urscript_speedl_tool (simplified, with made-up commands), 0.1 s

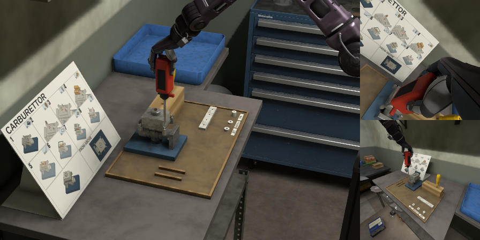R -39 794 1551, 3 100 -1, -93 3 38, 36, tips 12 14 104, 17 62 105, 3 62 106, -10 62 103, -23 58 92. Base. Camera 2002, 1 53 85, 100 -1 0

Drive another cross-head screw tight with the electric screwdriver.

speedl(in_tool([0.000, 0.000, 0.000, 0.00, 0.00, 0.00]), a=5)
rq_move(190)
set_thumb([0.000, 0.000, 0.000])
set_index([0.000, 0.000, 0.000])
set_middle([0.000, 0.000, 0.000])
set_ring([0.000, 0.000, 0.000])
set_little([0.000, 0.000, 0.000])
set_base([0.000, 0.000, 0.00])
